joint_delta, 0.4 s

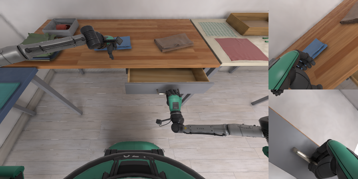R joints 48 49 -110 92 -69 -84 139, 472 -220 707, 86 -1 -51, 51 2 86, 0, tips 15 40 123, 19 54 125, 4 52 125, -12 57 121, -27 55 108. L joints 89 44 -92 95 41 -50 63, 643 123 893, 20 -7 -98, -97 12 -21, 54, tips 15 -12 125, 21 -81 125, 4 -81 125, -13 -82 122, -27 -84 109. Torso joints 229. Base. Head 0 49. Camera 139 0 1266, 55 0 -84, 0 -100 0

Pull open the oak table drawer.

R477517493536479468488500t504529486i500486494m501492496r501495498l501499499 L500502500503499500501501t500500500i500499500m500500500r500499500l500500500 B500500500 E499499
